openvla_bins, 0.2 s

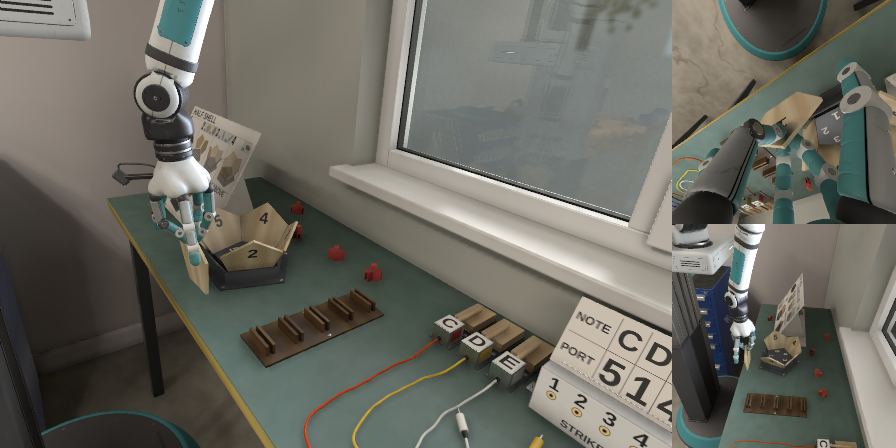R -269 21 761, 3 90 43, 77 -30 57, 1, tips 0 -9 145, 91 -30 144, 5 7 146, -6 7 146, -90 -29 145. Base. Camera 486, 7 -91 -40

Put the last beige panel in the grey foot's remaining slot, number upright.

109 116 158 145 139 114 27 128 128 128 128 128 128 128 128 128 128 128 128 128 128 128 128 128 128
